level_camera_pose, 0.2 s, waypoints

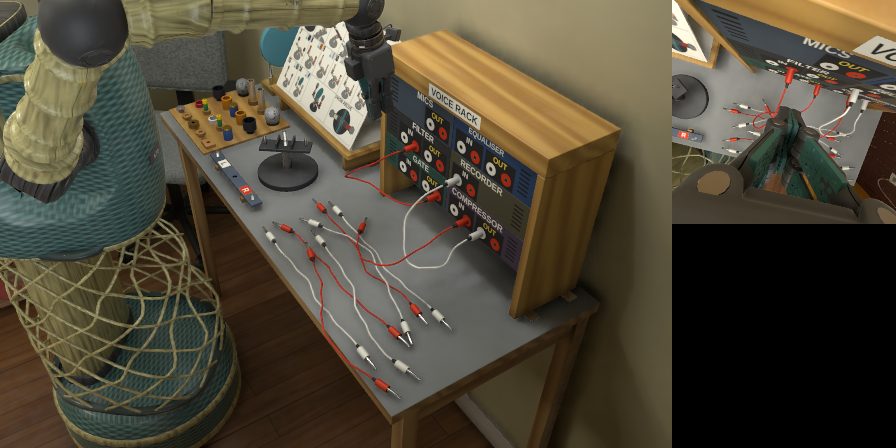R 70 682 1165, 18 98 10, 51 0 -86, 0. Camera 1827, -2 65 76, 100 3 0
R517670541518598510551500414000

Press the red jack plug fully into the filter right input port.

R520687544517598511551501414000
